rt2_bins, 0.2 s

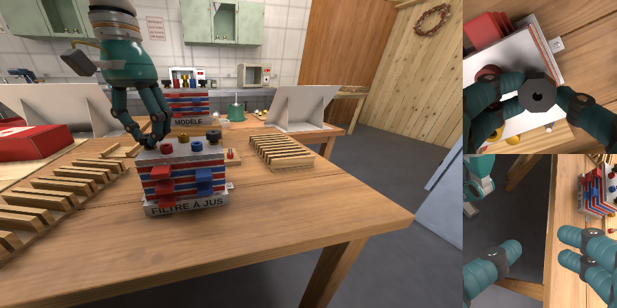R 296 -223 281, -10 73 -68, 55 61 57, 30, tips 0 -24 145, 12 23 147, -12 23 146. L 363 320 151, 1 0 -100, -20 98 -1, 23, tips 0 20 145, 12 -21 146, -12 -19 146. Base. Head 28 27. Camera 189 43 252, 79 42 -45, 47 -88 0

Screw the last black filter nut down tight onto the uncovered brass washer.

0 128 128 128 128 128 128 194 128 128 128 128 128 128 128 128 128 128 128 128 128 128 55 239 128 129 129 128 127 129 128 128 128 128 128 128 128 128
